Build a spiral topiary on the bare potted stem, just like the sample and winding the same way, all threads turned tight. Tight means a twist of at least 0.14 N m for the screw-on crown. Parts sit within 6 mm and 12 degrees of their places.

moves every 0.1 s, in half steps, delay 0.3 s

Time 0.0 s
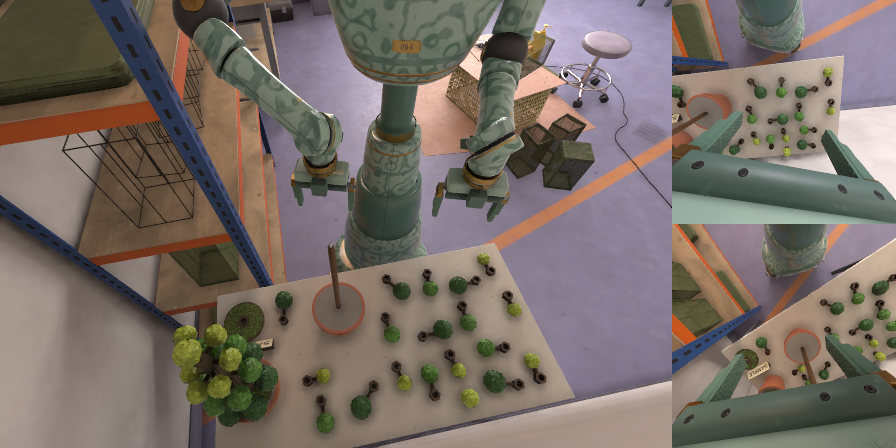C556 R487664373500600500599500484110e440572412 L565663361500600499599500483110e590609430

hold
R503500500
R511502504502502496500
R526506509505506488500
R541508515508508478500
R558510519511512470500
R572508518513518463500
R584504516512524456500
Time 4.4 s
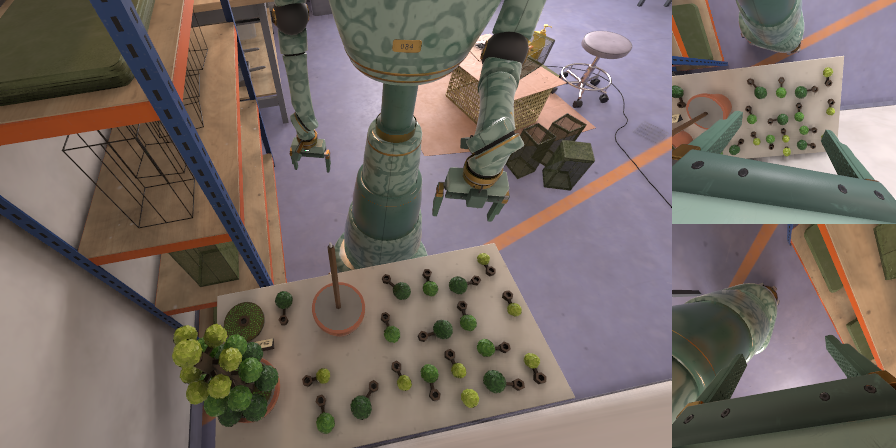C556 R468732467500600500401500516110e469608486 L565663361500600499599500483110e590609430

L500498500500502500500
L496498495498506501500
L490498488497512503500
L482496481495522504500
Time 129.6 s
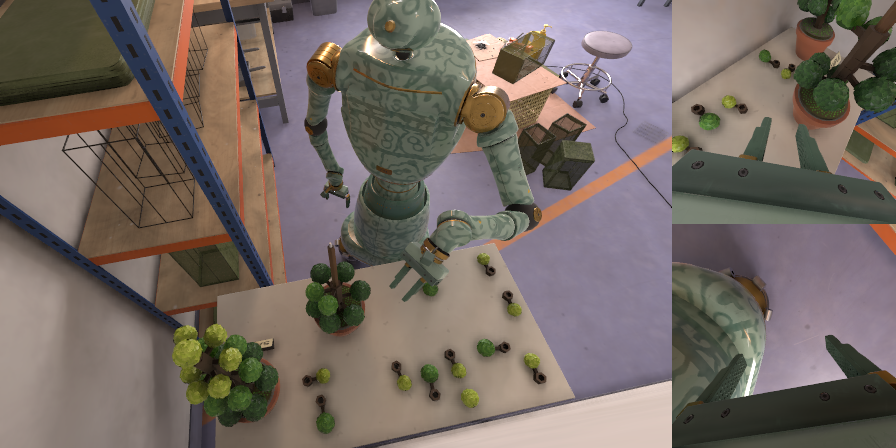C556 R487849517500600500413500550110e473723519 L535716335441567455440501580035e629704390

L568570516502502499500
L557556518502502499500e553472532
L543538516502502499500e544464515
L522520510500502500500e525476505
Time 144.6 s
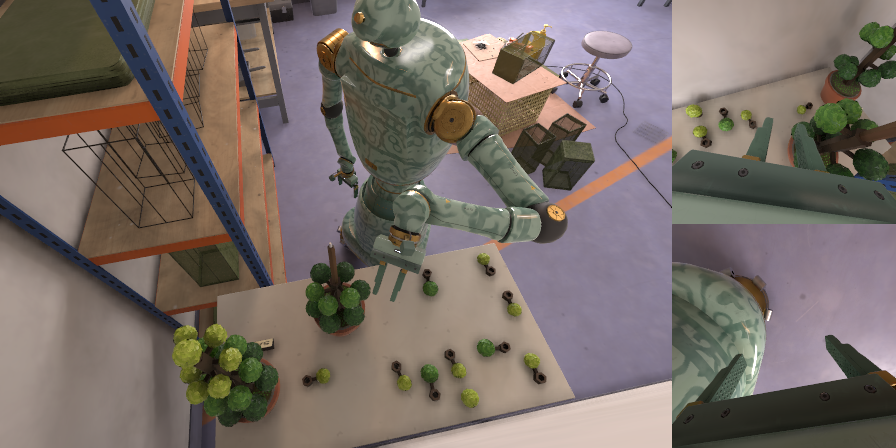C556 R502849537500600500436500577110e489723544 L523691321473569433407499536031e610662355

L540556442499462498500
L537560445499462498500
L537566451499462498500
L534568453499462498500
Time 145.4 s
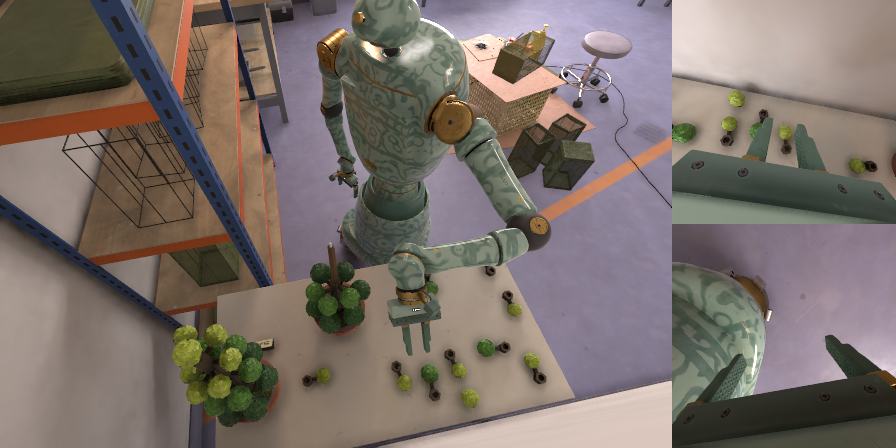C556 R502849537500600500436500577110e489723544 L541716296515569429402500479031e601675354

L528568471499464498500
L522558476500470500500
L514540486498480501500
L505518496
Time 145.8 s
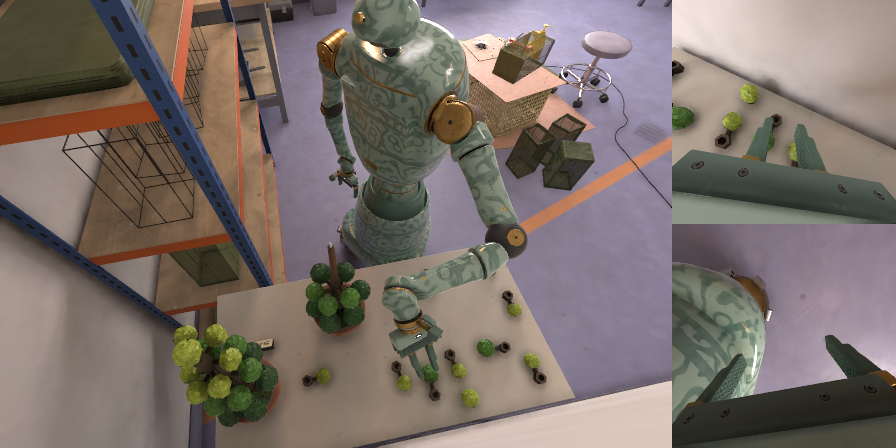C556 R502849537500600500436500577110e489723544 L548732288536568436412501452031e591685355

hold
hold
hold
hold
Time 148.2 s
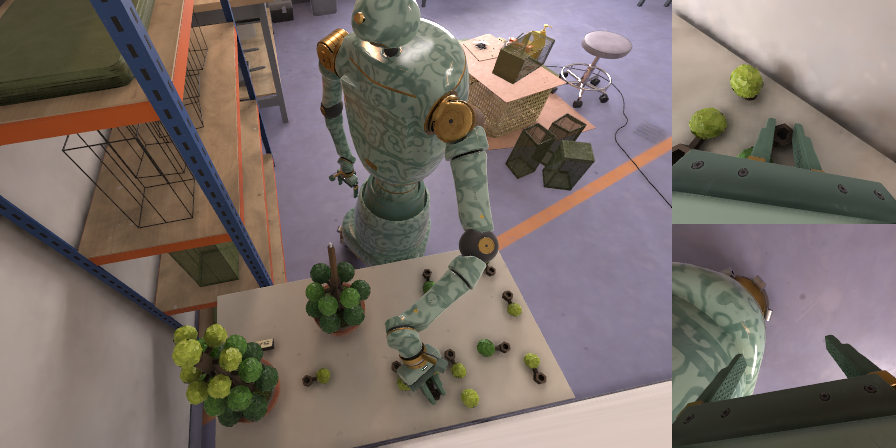C556 R502849537500600500436500577110e489723544 L555752278543569441419501442024e582690357

L492428509498506501500
L479416531498520501500
L466410544500530500500
L462408548500534500500
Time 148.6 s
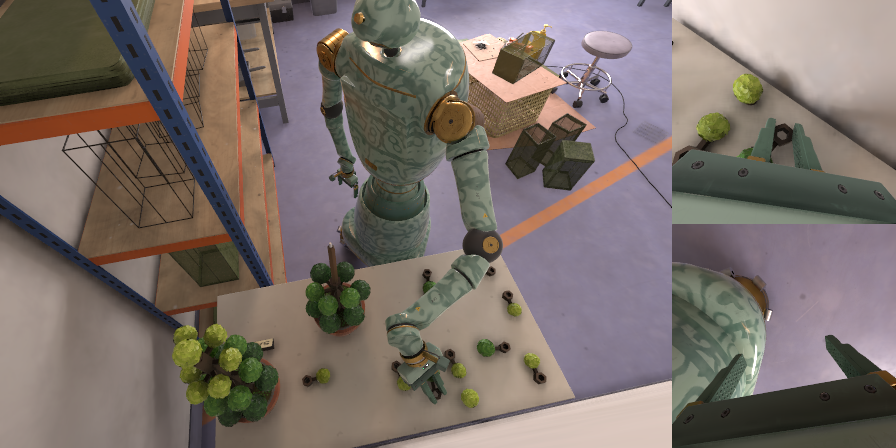C556 R502849537500600500436500577110e489723544 L554744279541569440418500443024e587687356

L458408546498536501500
L456410545500536503500
L454406541500536503500
L453406540500536503500
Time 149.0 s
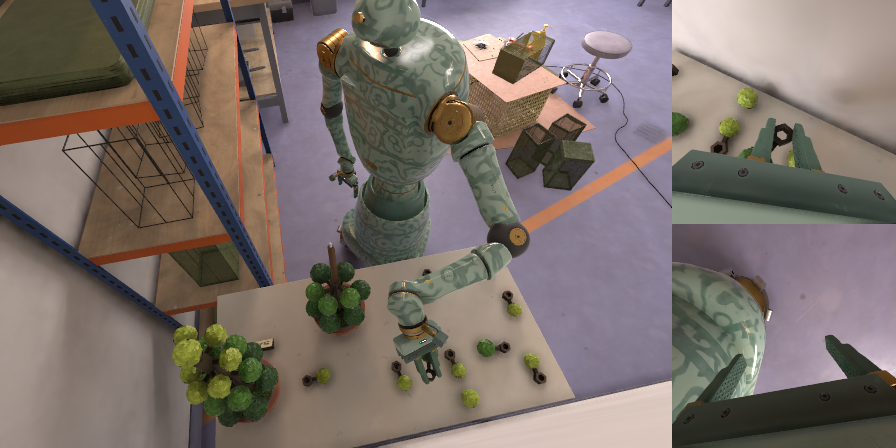C556 R502849537500600500436500577110e489723544 L547727288527568432408499462024e597681355

L453406537498536501500
L453404537498536501500
L452404536498538501500
L452404536498538501500
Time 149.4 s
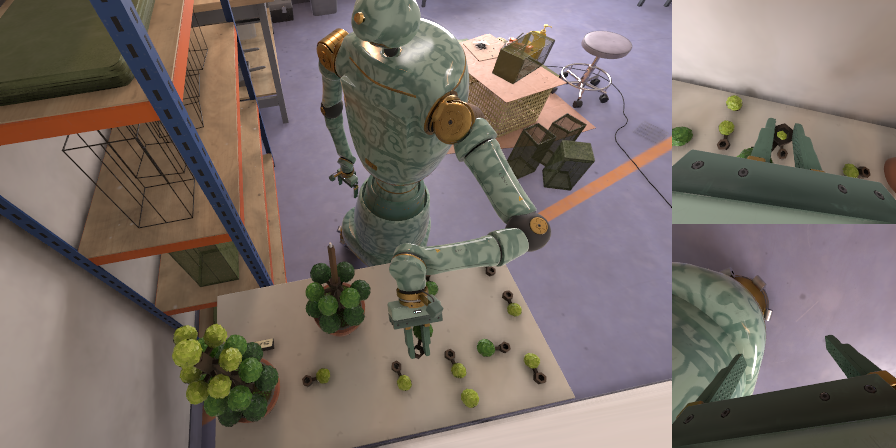C556 R502849537500600500436500577110e489723544 L537704298505568427400497491024e605670354

L450404537498536501500
L450404540500536500500
L450408540499536498500
L449408542499536498500
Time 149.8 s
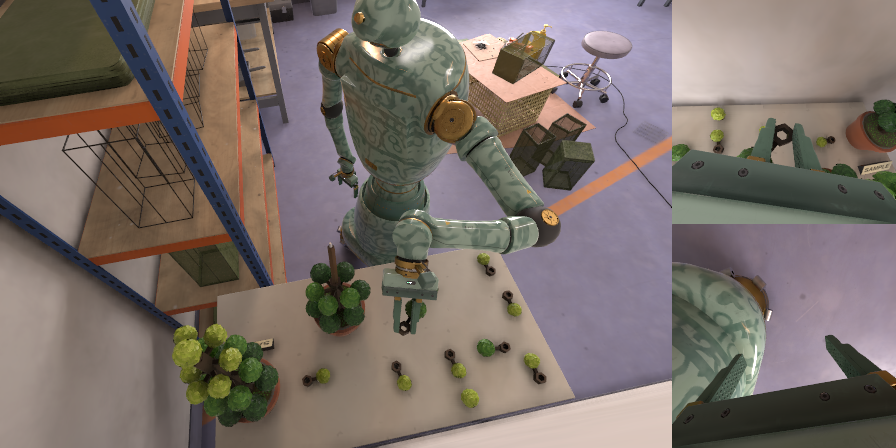C556 R502849537500600500436500577110e489723544 L528686305486567427401497515024e606665353

L451410547500536497500
L452412551500536497500
L451416557500536497500
L452420561502536499500
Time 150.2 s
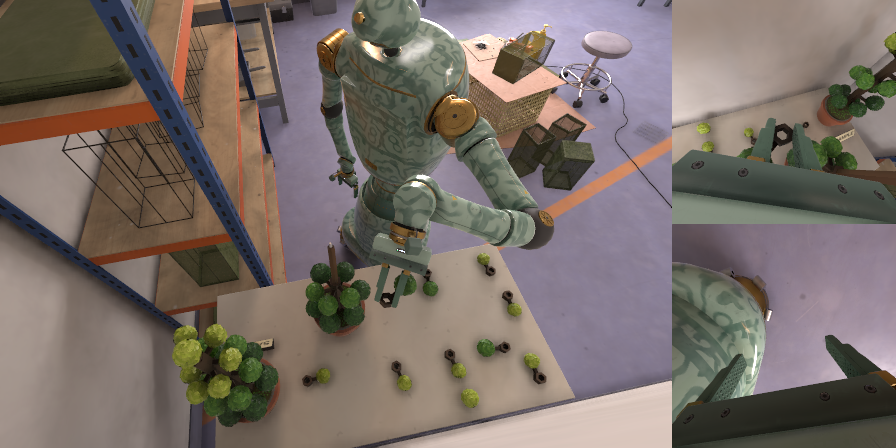C556 R502849537500600500436500577110e489723544 L517666314468567433409498541024e600663351

L453426566500536500500
L456432571500534500500
L462444566500526500500
L473458554500516500500
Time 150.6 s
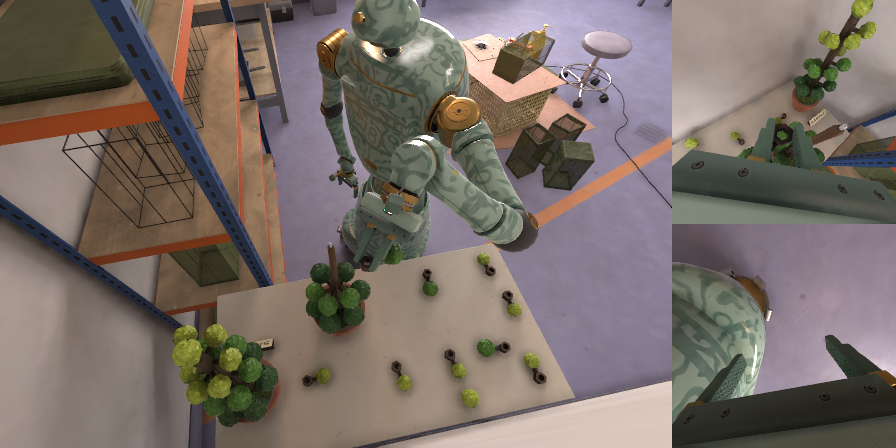C556 R502849537500600500436500577110e489723544 L505646329451568445425500567024e586656346

L483476535
L493490516
hold
hold
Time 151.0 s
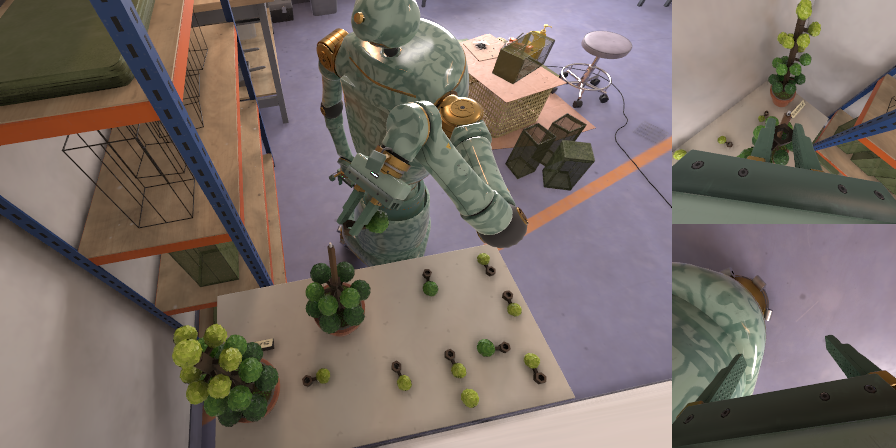C556 R502849537500600500436500577110e489723544 L499637340444568452435501576024e579650345

hold
hold
L488500489
L476502478
L474502475
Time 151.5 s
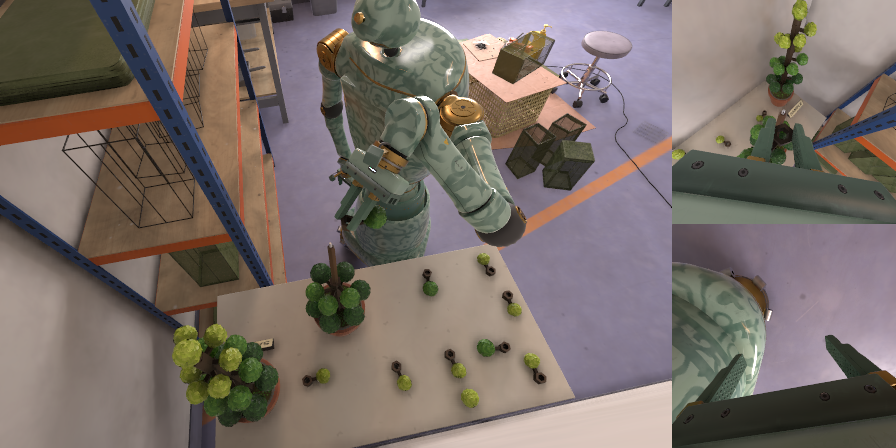C556 R502849537500600500436500577110e489723544 L499637341444568452435500576024e578649345

L476502478500500500500
L479500481
L479502481
L486508486
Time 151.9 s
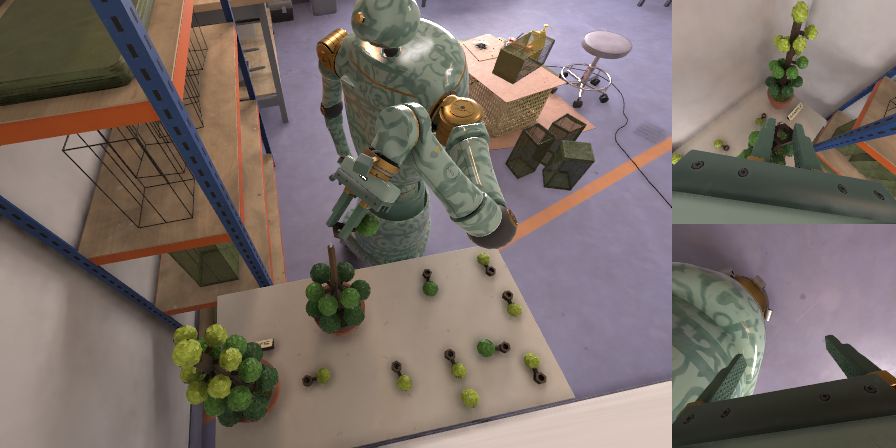C556 R502849537500600500436500577110e489723544 L494637337445568452435500576024e573651345

L492514491e488518502
L497518497
L500522500
L501524502
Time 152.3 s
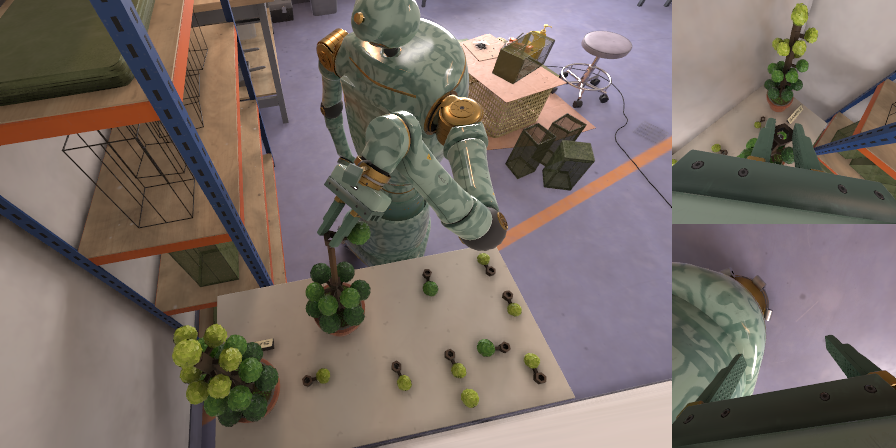C556 R502849537500600500436500577110e489723544 L490639333445568452435500576024e570652345

L501526502
L501536502
L500546500
L500564500
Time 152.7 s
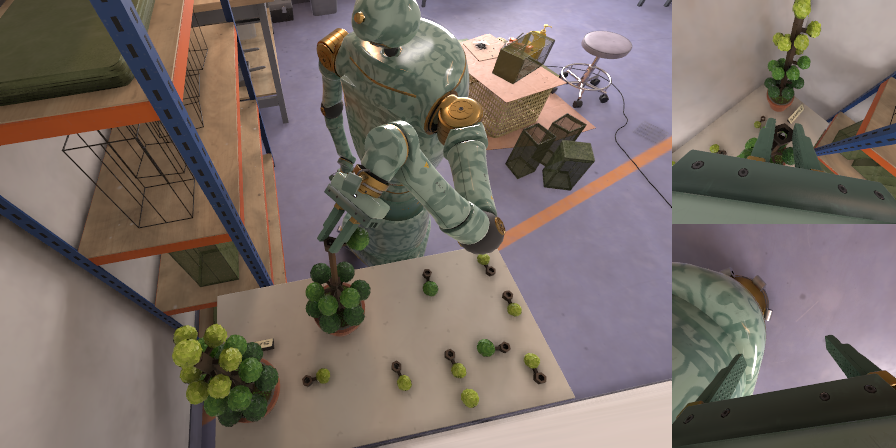C556 R502849537500600500436500577110e489723544 L490645333444568452435500576024e571658346

L503580500
L503586500e526560515
L500586500
L500586500
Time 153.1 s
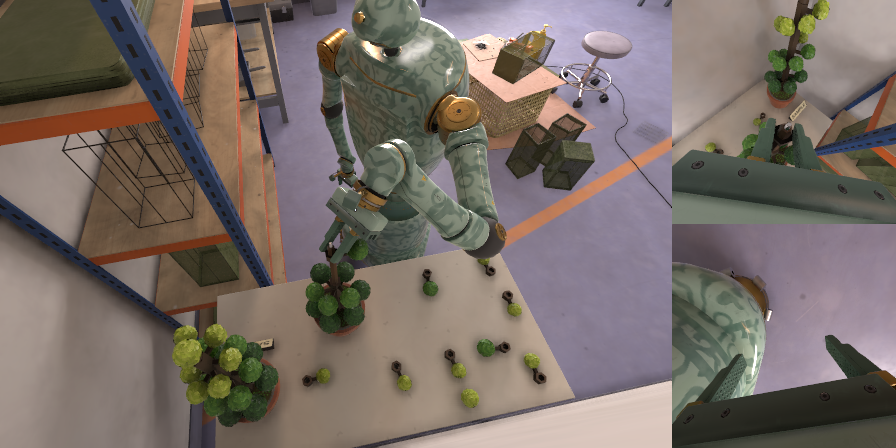C556 R502849537500600500436500577110e489723543 L490658333444568452435500576024e576667347

L503582500
L503566500
L503544500
L503526500
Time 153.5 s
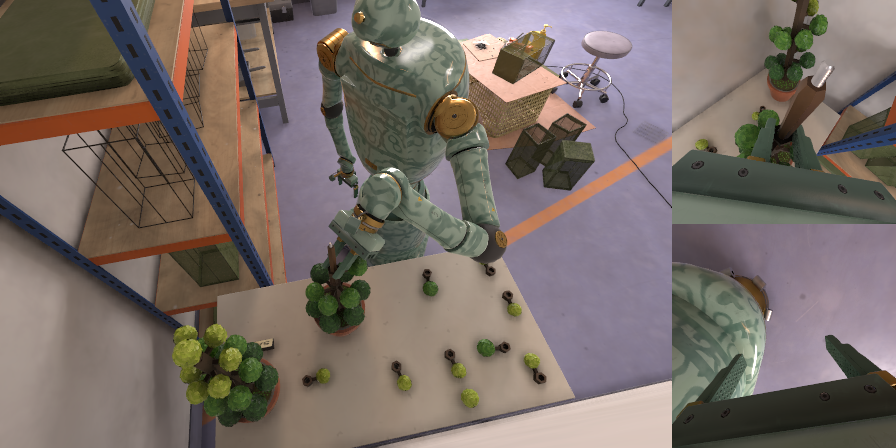C556 R502849537500600500436500577110e489723543 L490677333444568452435500576024e582678351

L503518500
hold
hold
L501504502502498499511
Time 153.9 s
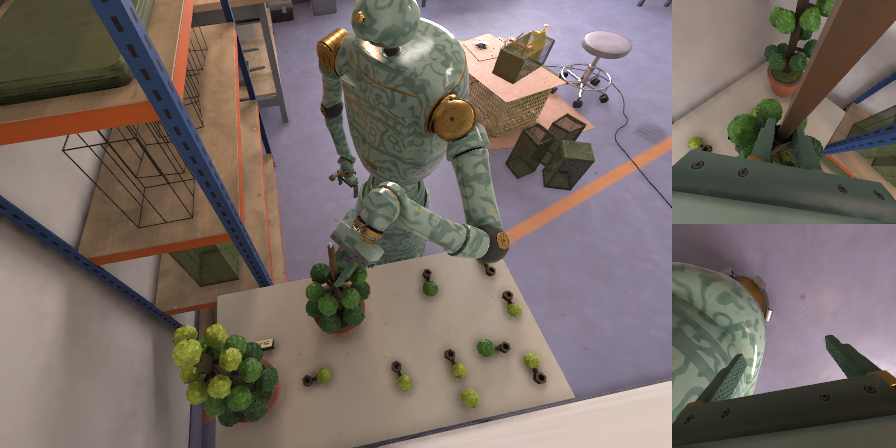C556 R502849537500600500436500577110e489723543 L490684333444567452435500576024e584682353

hold
L503504500502500499500
L500498500
L503492503
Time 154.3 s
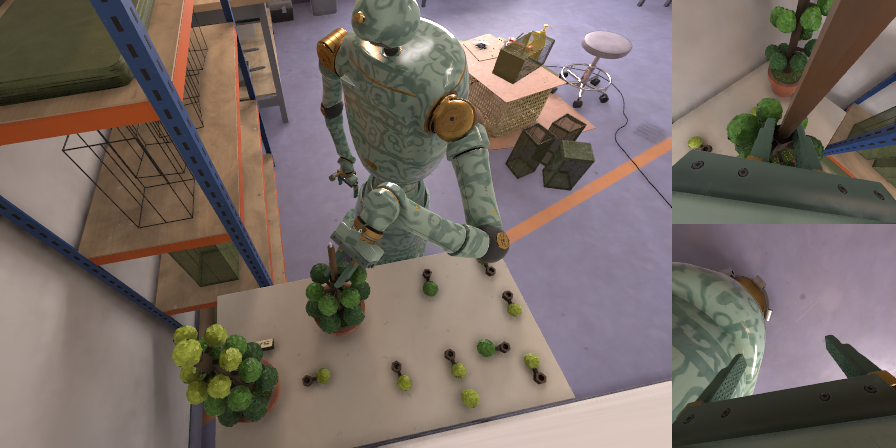C556 R502849537500600500436500577110e489723543 L490685333444568452435500576035e584682353

L513472512
L529450522500498500500
L547438525500490500500
L561442519500480500500
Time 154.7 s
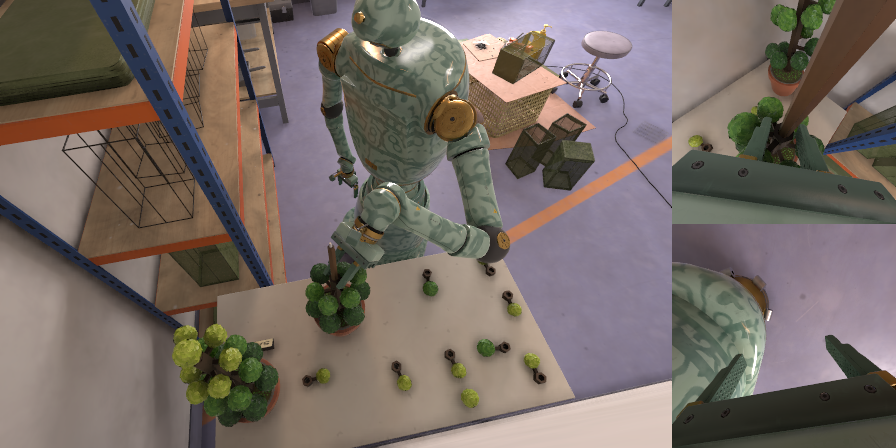C556 R502849537500600500436500577110e489723543 L492682334444568452435500576035e585680352

L576462497500472500500
L586486475500464500500
L587506458502462499500e566468513
L582518452502462499500
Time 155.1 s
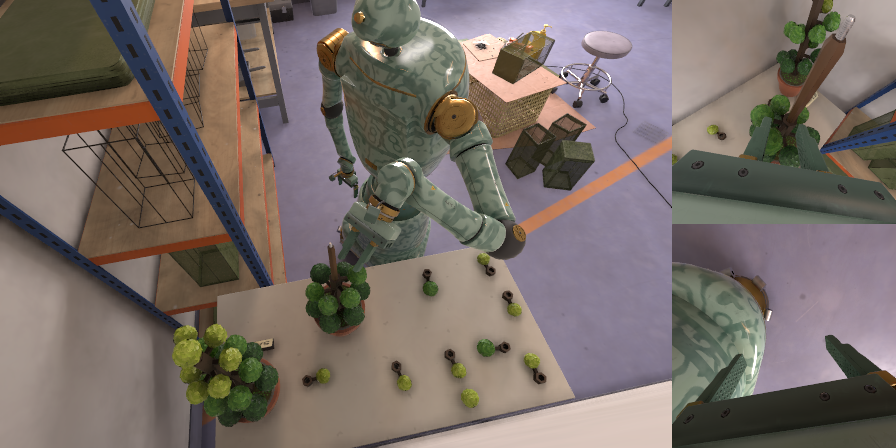C556 R502849537500600500436500577110e489723543 L504671337451567445425500567035e592670350

L577528451500462500500
L575534450500460500500
L574538454501460502500
L573544457501462502500
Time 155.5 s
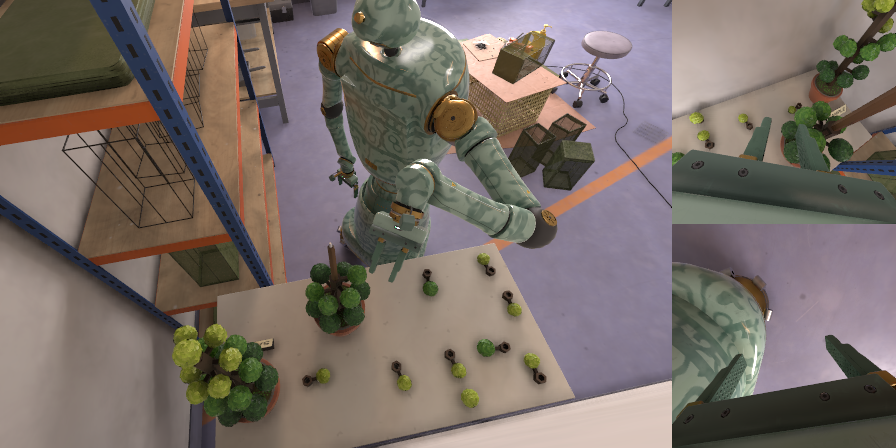C556 R502849537500600500436500577110e489723543 L520674328466568435411500546035e603664352

L574548461500462500500
L574550467502462499500
L573552472502462499500
L576554478500462500500
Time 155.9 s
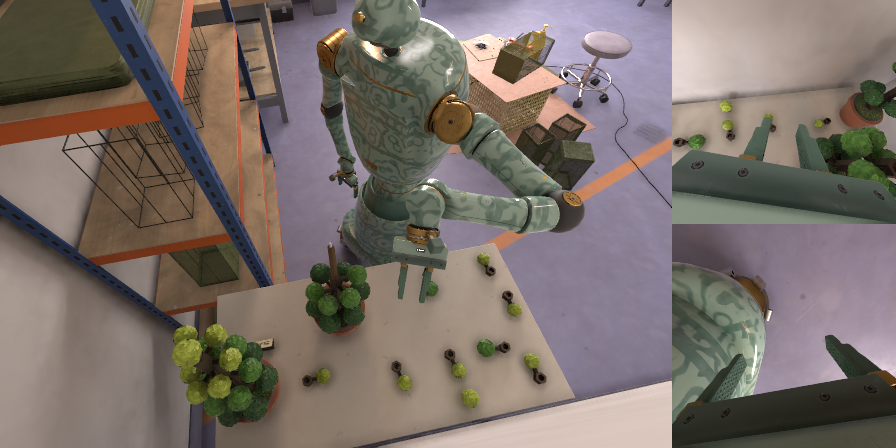C556 R502849537500600500436500577110e489723544 L538684317488568428401498515035e616654358

L576554485500462500500
L576554491502460499500
L576554494502462499500
L577556498502462499500
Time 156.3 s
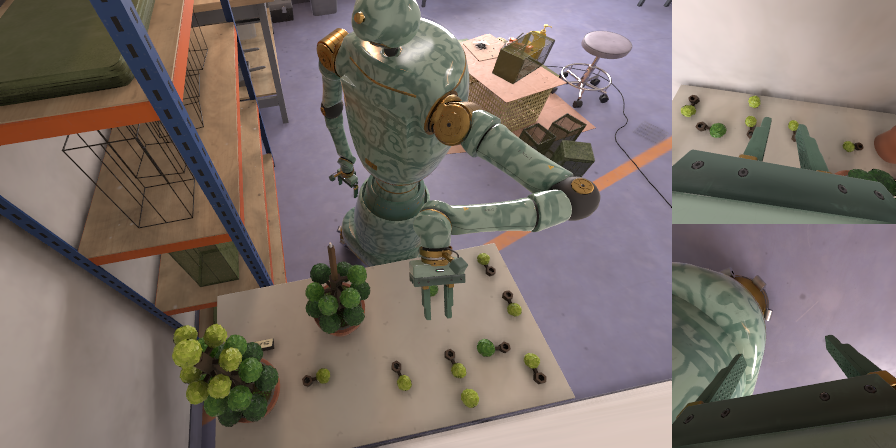C556 R502849537500600500436500577110e489723544 L554696312509569428401498486035e620647360

L578556502500462497500
L578556505500462497500
L576556507500462497500
L575556508500460497500
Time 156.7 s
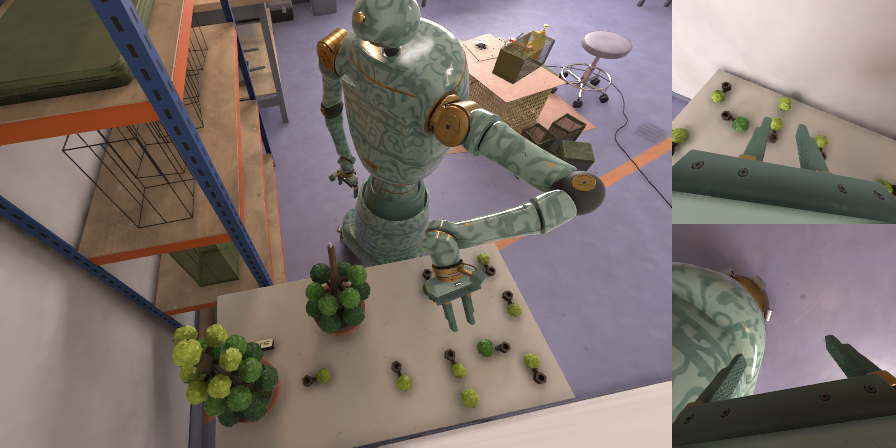C556 R502849537500600500436500577110e489723544 L571709311530569434409499458035e621646361

L573558509502460499500
L573558509500462500500
L570560509499462498500
L565562508499464498500
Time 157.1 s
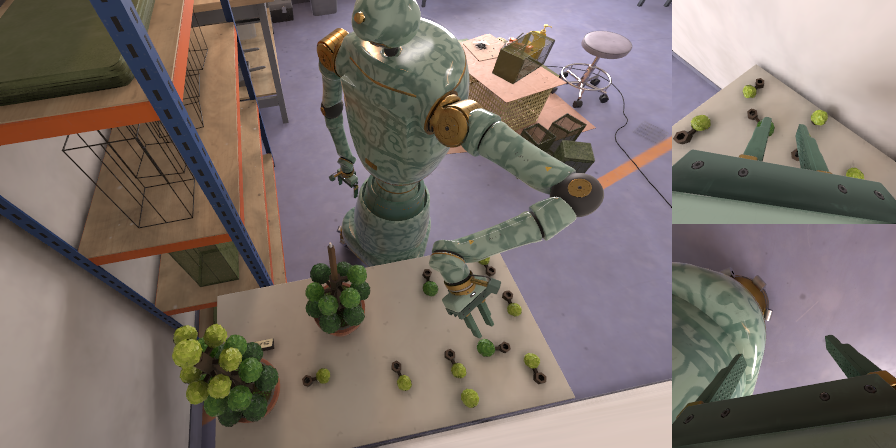C556 R502849537500600500436500577110e489723544 L587721312549568446425501434035e621648360

L552556503500468500500
L537546500500474500500
L518526500
L506508500500496500500
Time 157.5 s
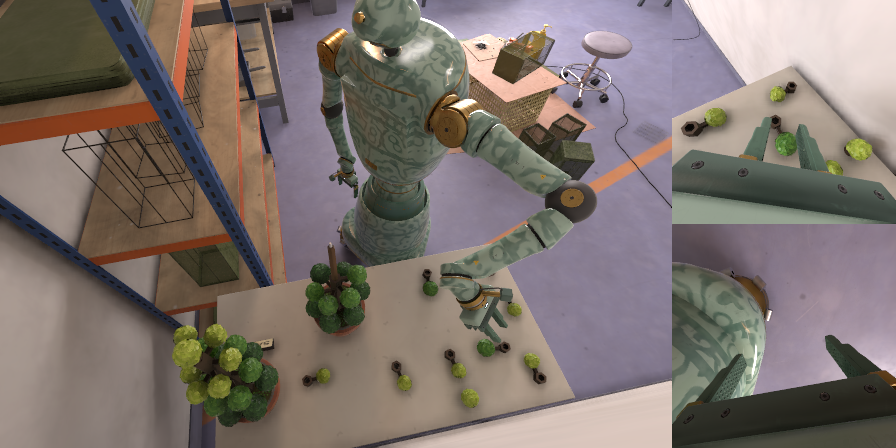C556 R502849537500600500436500577110e489723544 L601734313562568460445500416035e620654360

L500498500
hold
hold
hold
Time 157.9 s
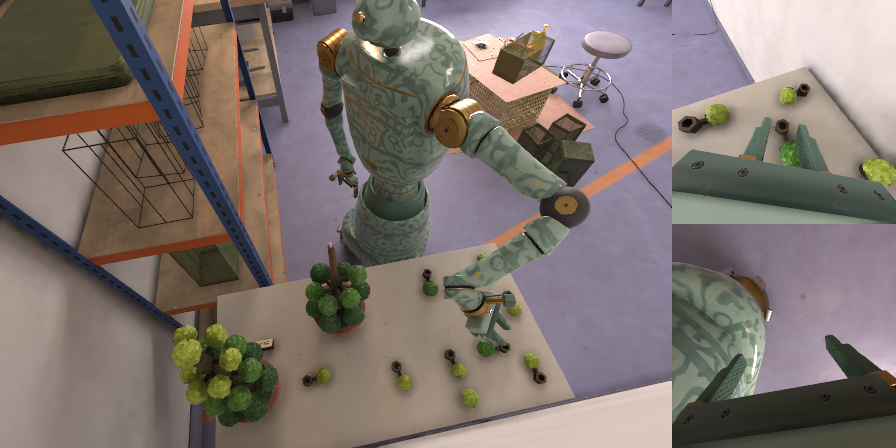C556 R502849537500600500436500577110e489723543 L603738313564568464451500413035e619657360

L515520490
L530544480
L530556480
L524554485
L514542491
